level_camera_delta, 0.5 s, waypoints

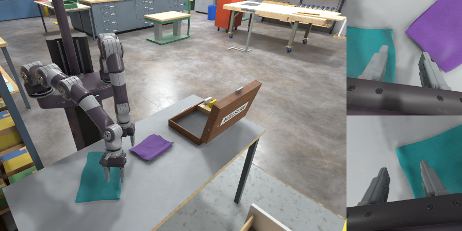R -248 807 664, -1 96 -30, -100 1 5, 56. L -239 808 906, -1 100 0, 100 1 -6, 56. Base. Camera 893, 1 57 82, 100 -1 0

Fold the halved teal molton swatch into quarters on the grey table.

R378476530516576494500 L510477457500576500500 B500500500
